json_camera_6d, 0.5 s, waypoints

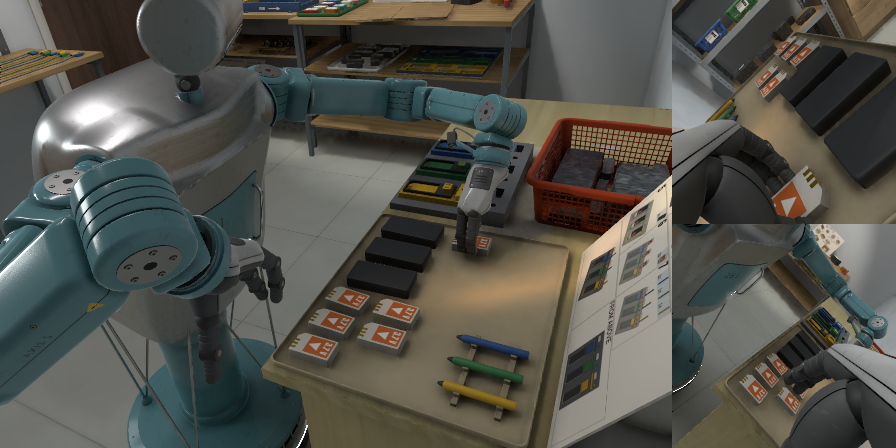R -98 107 531, 9 84 53, 33 -53 78, 96, tips 15 -12 123, 21 106 124, 4 106 125. L 244 29 927, 9 84 54, 44 -52 73, 33, tips 15 -22 124, 21 -69 125, 4 -70 125. Base. Camera 1317, -9 -84 -54
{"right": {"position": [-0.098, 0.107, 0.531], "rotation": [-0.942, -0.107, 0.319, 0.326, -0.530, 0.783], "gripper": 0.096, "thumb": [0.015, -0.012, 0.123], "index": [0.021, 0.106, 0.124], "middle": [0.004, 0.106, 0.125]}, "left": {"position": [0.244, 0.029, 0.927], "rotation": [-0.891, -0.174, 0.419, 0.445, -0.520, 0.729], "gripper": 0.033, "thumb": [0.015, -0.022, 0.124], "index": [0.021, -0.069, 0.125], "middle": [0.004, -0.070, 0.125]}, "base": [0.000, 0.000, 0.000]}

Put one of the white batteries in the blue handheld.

{"right": {"position": [-0.098, 0.107, 0.530], "rotation": [-0.938, -0.104, 0.330, 0.333, -0.532, 0.779], "gripper": 0.096, "thumb": [0.015, -0.012, 0.123], "index": [0.021, 0.106, 0.124], "middle": [0.004, 0.106, 0.125]}, "left": {"position": [0.242, -0.002, 0.913], "rotation": [-0.891, -0.174, 0.419, 0.445, -0.520, 0.729], "gripper": 0.018, "thumb": [0.017, -0.041, 0.120], "index": [0.020, -0.057, 0.123], "middle": [0.004, -0.061, 0.124]}, "base": [0.000, -0.001, 0.000]}
